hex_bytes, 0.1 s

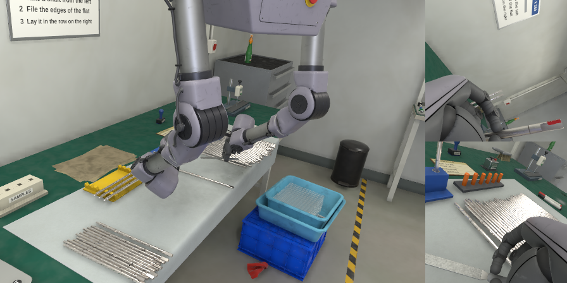R 118 596 1292, -16 99 3, 7 -2 100, 0, tips 15 35 109, 21 53 110, 5 44 63, -12 43 56, -28 40 51. L -33 422 1072, 67 -30 68, 71 -1 -70, 0, tips 14 -37 108, 21 -53 109, 5 -45 63, -12 -43 56, -28 -40 51. Base. Camera 646, 4 38 93, 99 -11 0

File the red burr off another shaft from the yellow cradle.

800800800800800800FF6800800800800800800800800800800800800800800800800800800800800800FFF800800800800800800800800800800800800800800800800800800
